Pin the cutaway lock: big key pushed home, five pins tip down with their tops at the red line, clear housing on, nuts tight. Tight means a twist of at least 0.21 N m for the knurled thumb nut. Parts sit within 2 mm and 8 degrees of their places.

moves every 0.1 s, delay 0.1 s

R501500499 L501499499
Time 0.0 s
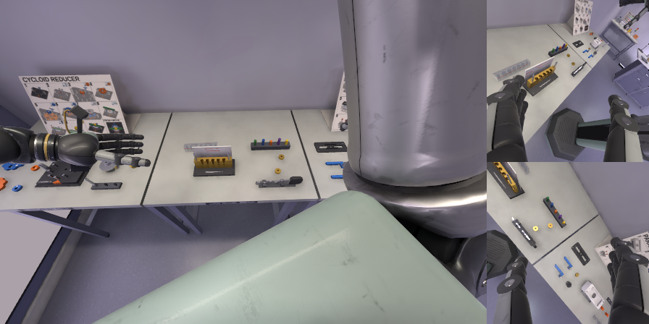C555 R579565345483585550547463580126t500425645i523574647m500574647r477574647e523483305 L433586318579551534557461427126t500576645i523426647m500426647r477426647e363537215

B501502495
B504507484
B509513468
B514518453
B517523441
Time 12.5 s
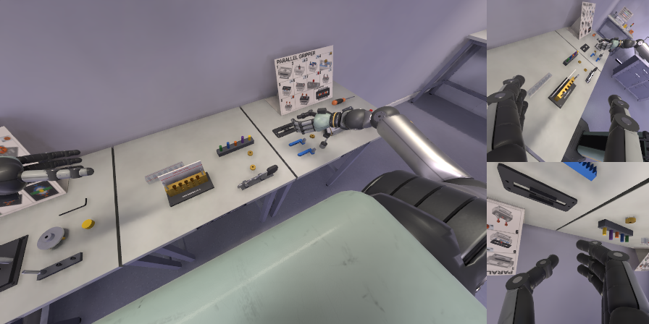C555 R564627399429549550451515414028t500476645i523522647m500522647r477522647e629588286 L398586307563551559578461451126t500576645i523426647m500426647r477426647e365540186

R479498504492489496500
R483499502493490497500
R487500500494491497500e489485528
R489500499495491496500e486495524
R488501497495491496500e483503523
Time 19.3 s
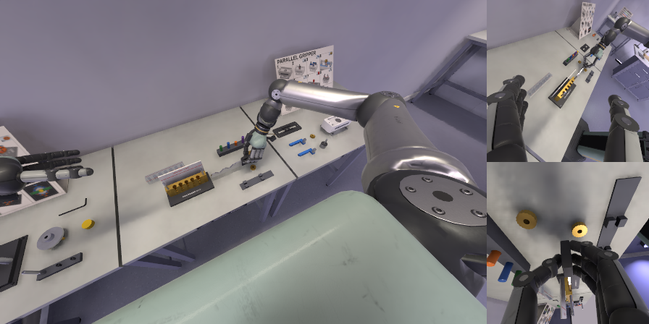C555 R507649360466591475547493412008t500485645i523510647m500510647r477511647e592568338 L399586306563551559578461451126t500576645i523426647m500426647r477426647e366540185

R500499500
R500499499
hold
hold
hold
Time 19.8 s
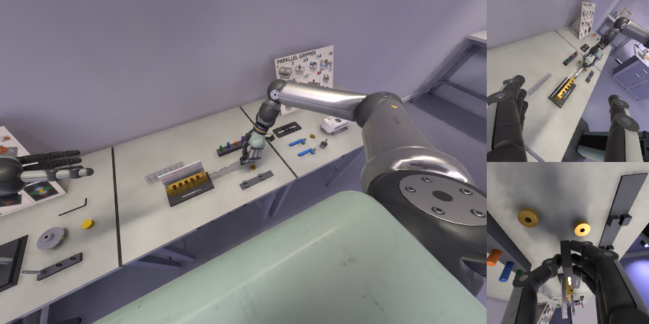C555 R506649360466590475547493412008t500485645i523510647m500510647r477511647e591569338 L399586306563551559578461451126t500576645i523426647m500426647r477426647e366540185

R498499497500500501500
R496500495501500502500
R494500494
R493499495
R493499496
R494499496
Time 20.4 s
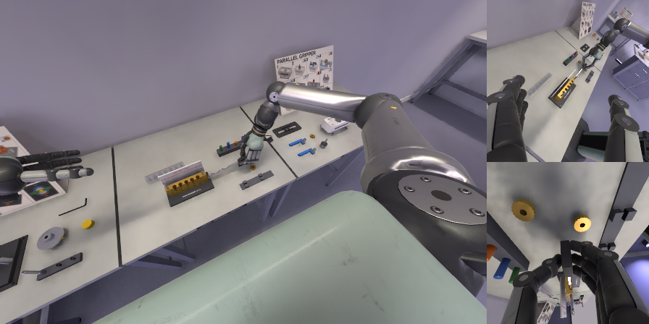C555 R504649358464590475547494412008t500485645i523510647m500511647r477511647e591570338 L398586306563551559578461451126t500576645i523426647m500426647r477426647e366540185

R497499497
R499499498
hold
hold
hold
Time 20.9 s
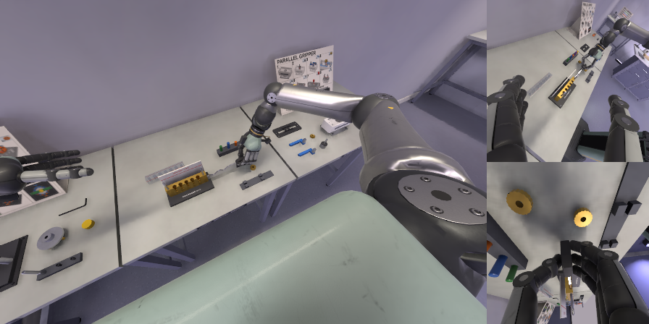C555 R502649357464590475547494412008t500485645i523510647m500510647r477511647e590570339 L399586306563551559578461451126t500576645i523426647m500426647r477426647e366540185

R490499494
R479500488
R472500484
R471499484
R469499483
R468499483
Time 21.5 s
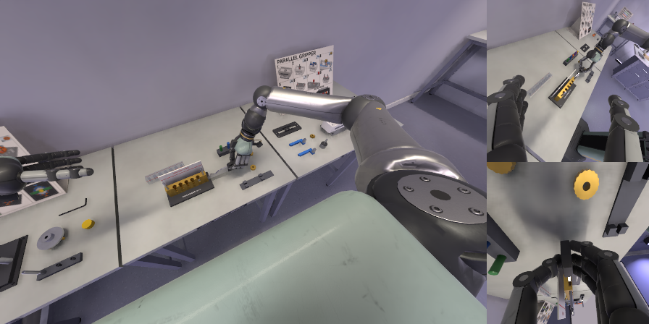C555 R491650352464590475547494412008t500485645i523510647m500510647r477511647e583572341 L399586306563551559578461451126t500576645i523426647m500426647r477426647e366540185

R469499483
R471499483
R476499486
R482499490
R488499492
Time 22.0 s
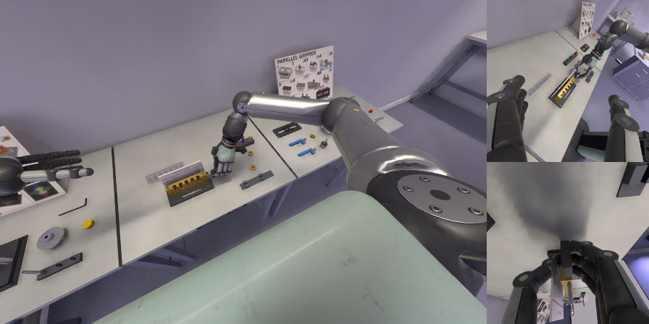C555 R474650343465590475547494412008t500485645i523510647m500510647r477511647e571576343 L399586306563551559578461451126t500576645i523426647m500426647r477426647e366540185

R492499494
R496499497
R497499497
hold
hold
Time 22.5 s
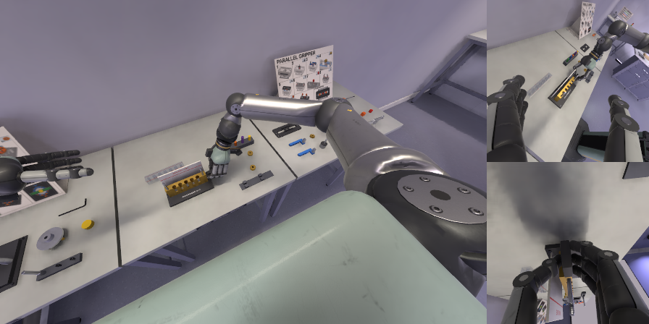C555 R470650341465590476547494412008t500485645i523510647m500510647r477511647e567576344 L398586306563551559578461451126t500576645i523426647m500426647r477426647e366540185

Rt500524488i500489495m500484493r500488495
Rt500515494i500499500m500494498r500497500
Rt500491505i500533506m500519505r500531506
Rt500461507i500572496m500538506r500571496
Rt500442501i500577488m500556500r500577488
Rt500450498i500564476m500546496r500565476
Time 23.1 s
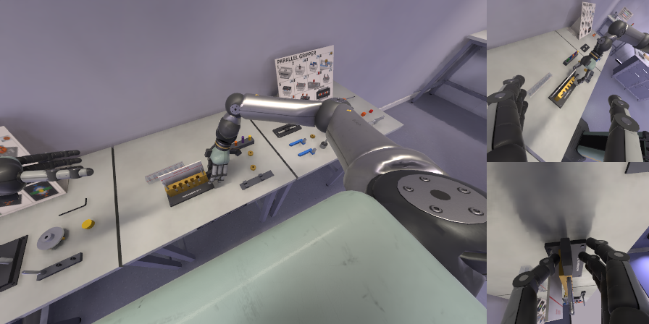C555 R470650341464590475547494412047t500469651i523554652m500534653r477553653e567577344 L399586306563551559578461451126t500576645i523426647m500426647r477426647e366540185

Rt500466493m500531493
Ri500517489
Ri500507495
R502497500t500497498m500499499r500503498
R507486504t500502499m500495500e505490502
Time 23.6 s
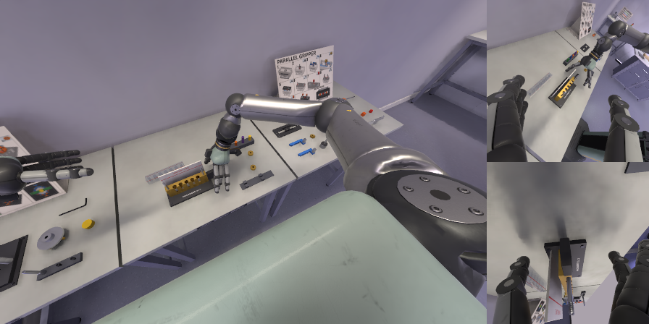C555 R470650341464590475547494412126t500427646i523603629m500573646r477602630e567577344 L399586306563551559578461451126t500576645i523426647m500426647r477426647e366540185

R514475510500502501500t500506499m500491500e513478504
R524477523500507502500t500509499m500490500e523476502
R531487534500511502500t500511500m500489500
R535494542500514503500t500509500m500489500
R534499542500515504500t500508500m500489500
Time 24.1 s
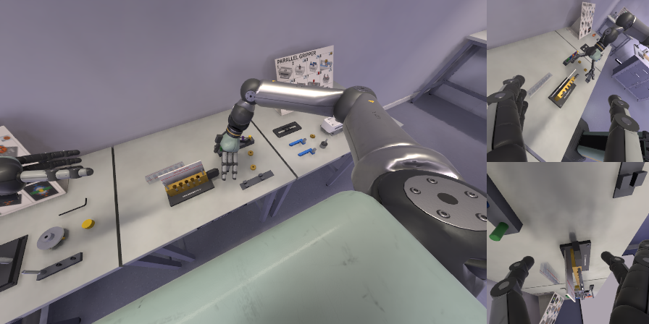C555 R480641353459589480536496407105t500437645i523603629m500559647r477603629e578568344 L399586306563551559578461451126t500576645i523426647m500426647r477426647e366540186

R535501543500516504500t500506500m500489500
R534501543500517504500t500506500m500488500
R533501543500517504500t500507500m500488500
R534502543501516504500t500508499m500488500
R533504541501515504500t500509499m500488500
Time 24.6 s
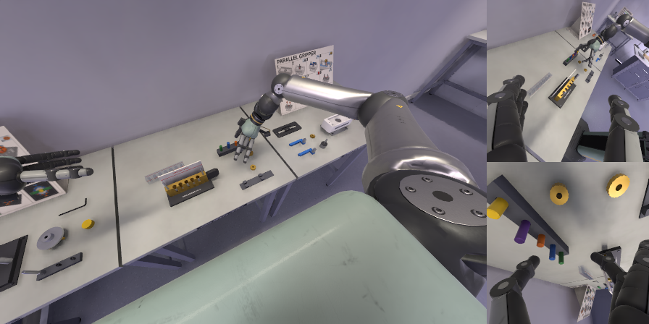C555 R498641377449586494506497400079t500446645i523603629m500542647r477603629e593568338 L398586306563551559578461451126t500576645i523426647m500426647r477426647e366540185

R532505541501516503500t500509500m500488500
R526506533500513503500t500509500m500488500
R518504523500509502500t500509500m500488500
R511502513501506501500t500509500m500488500
R504500504t500510500m500495500
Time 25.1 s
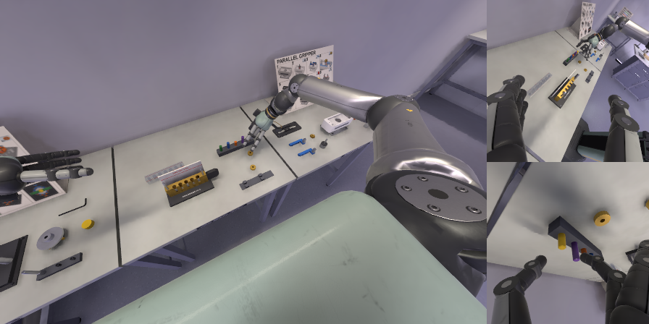C555 R511644395445583507483497401050t500458645i523603629m500525647r477603629e598569334 L398586306563551559578461451126t500576645i523426647m500426647r477426647e366540185

Rt500511500m500495500
Rt500512500
Rt500512500m500498500
R501500499t500512500
Rt500507498i500499501m500489496r500499501
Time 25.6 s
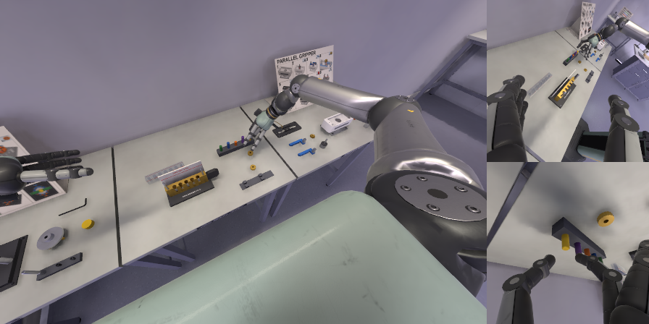C555 R512644396444583508482497402029t500472645i523603629m500519647r477603629e599569334 L398586306563551559578461451126t500576645i523426647m500426647r477426647e366540185

Rt500501500i500499500m500499500r500499500
R500500499t500502500m500501500
R501505500t500505499m500496499
R502511500t500515495i500499501m500481492r500499501
R501513500t500501500i500504496m500503501r500504496
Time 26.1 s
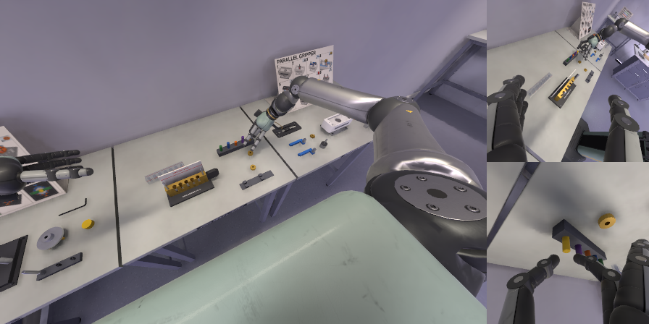C555 R512646396445583508482497402018t500479644i523598633m500514645r477598633e599569334 L398586306563551559578461451126t500576645i523426647m500426647r477426647e366540185

R501511500t500498501i500503498r500503498
R501507499t500494503i500504496m500514505r500504496
Rt500496502i500504496r500504496
Rt500498501i500503497m500502501r500503497
hold
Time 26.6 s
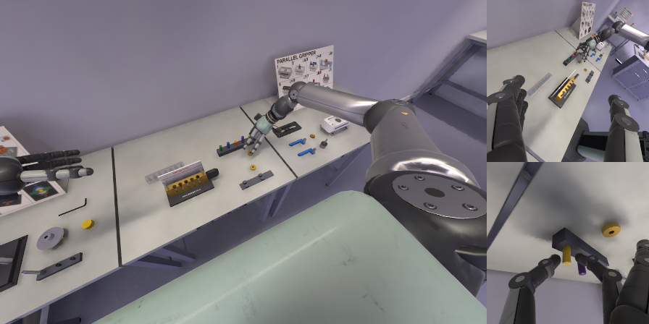C555 R512651396445583508482497402023t500479645i523601630m500520647r477601630e598571334 L398586306563551559578461451126t500576645i523426647m500426647r477426647e366540185

R501498499m500499500
hold
hold
R501498500
hold
hold
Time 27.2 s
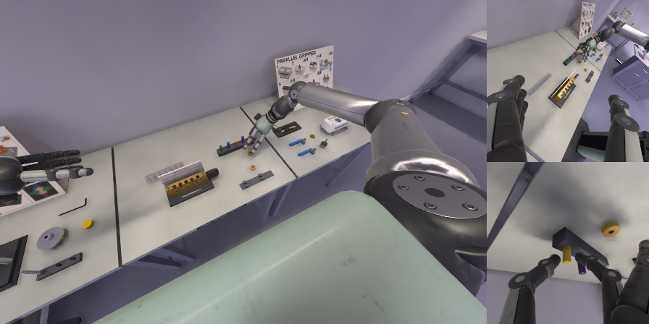C555 R512650396445583508482497402023t500479645i523602629m500519647r477603629e598571334 L398586306563551559578461451126t500576645i523426647m500426647r477426647e366540185

hold
Rt500504500m500495500
Rt500506500m500494500
Rm500494500
Rt500506500m500493500
Rt500506500m500494500
Rt500502500m500497499
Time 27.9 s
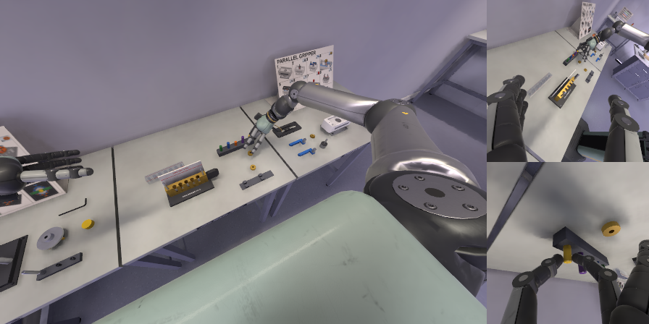C555 R512650396445583508482497402012t500484645i523602629m500513647r477603629e598571334 L398586306563551559578461451126t500576645i523426647m500426647r477426647e366540185

Rt500505498i500498502m500491496r500498502
Rt500508496i500494505m500485493r500494505
Rt500511494m500482491
Rt500510495i500494505m500483492r500494505
R500492499t500511495i500494505m500482492r500494505e499494502
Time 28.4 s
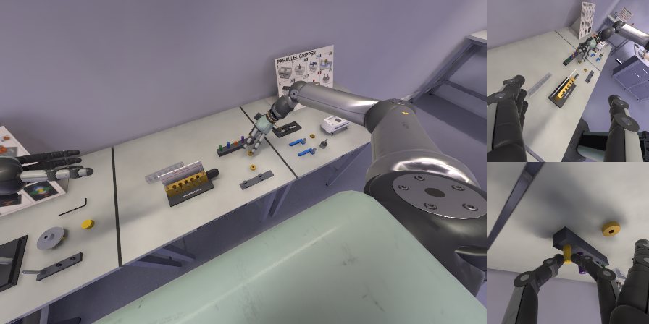C555 R512650396445583508482497402008t500486645i523598633m500512647r477598633e598571334 L398586306563551559578461451126t500576645i523426647m500426647r477426647e366540185

R500479498i500493505r500493505
R496467494i500493505r500493505
R489461487i500493504r500493504
R483457481i500493504r500493504
R481454479i500493504r500493504
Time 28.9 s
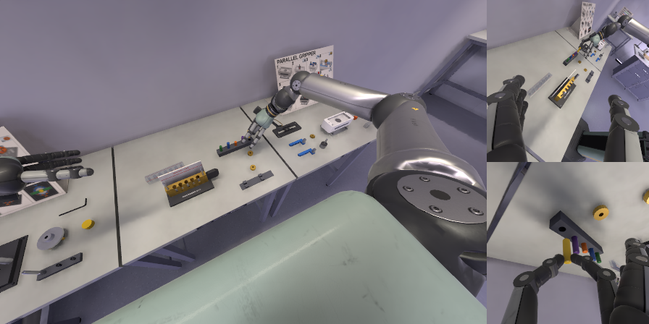C555 R510638394444583508482498402008t500486645i523589639m500511647r477589639e600566334 L398586306563551559578461451126t500576645i523426647m500426647r477426647e366540185

R480454478i500493504r500493504
R478455477
R476460474
R472466470
R469474467
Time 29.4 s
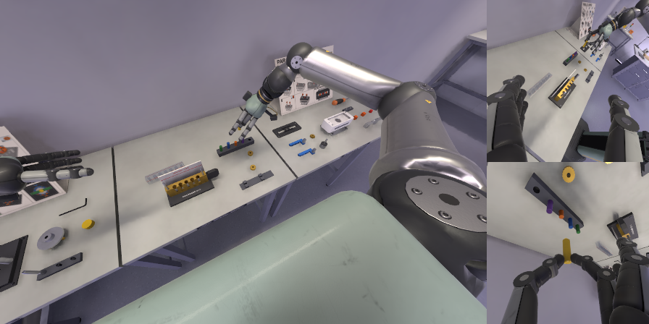C555 R498615382445583508482498402008t500486645i523581644m500511647r477581644e600560335 L398586306563551559578461451126t500576645i523426647m500426647r477426647e366540186

R466481464e482493511
R465488463
R464494462
R463499462
R464503461499500501500
